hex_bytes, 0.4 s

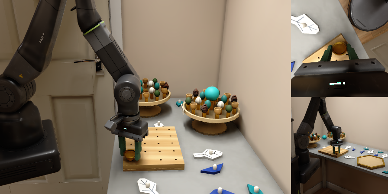R -54 507 736, 0 100 1, -88 0 47, 44. Base. Camera 559, 0 39 92, 100 1 0

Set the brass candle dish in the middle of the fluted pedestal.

7F37FC74A800800800A44800800800
